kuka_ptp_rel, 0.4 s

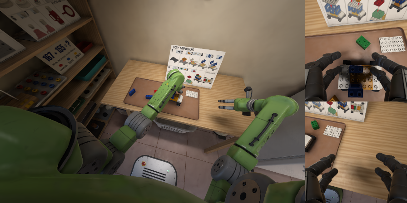R joints 28 -28 96 49 58 -109 87, 554 -343 172, 55 14 -82, 25 -97 0, 88, tips 18 -52 147, 18 51 147, -18 51 147, -18 -51 147. L joints -23 5 65 37 20 -92 132, 661 -8 102, 51 -7 -86, -13 -99 0, 65, tips 18 41 147, 18 -40 147, -18 -41 147, -18 40 147. Torso joints 667. Base. Head 15 56. Camera 103 17 702, 54 15 -83, 26 -96 0

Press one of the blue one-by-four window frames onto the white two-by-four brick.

R: PTP_REL {A1 -0.03, A2 -0.10, A3 0.06, A4 0.08, A5 -0.01, A6 -0.02, A7 0.04}
R: GRIP(87.9)
L: PTP_REL {A1 2.12, A2 -8.24, A3 8.25, A4 5.82, A5 0.71, A6 -4.73, A7 2.44}
L: GRIP(77.5)
